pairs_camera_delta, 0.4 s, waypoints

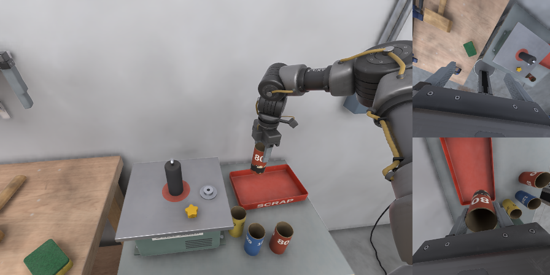R 204 59 745, 0 80 60, 25 58 -77, 53. L -389 -54 354, 0 79 61, 93 -23 30, 110. Base. Camera 754, 0 -79 -61

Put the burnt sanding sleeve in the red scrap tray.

R: position x=+56 y=+72 z=+83 rotation rx=+0.2 ry=+5.1 rz=+4.0 grip=-4 | L: position x=+0 y=+0 z=+0 | base forward=+0 left=+0 turn_left=+0.0
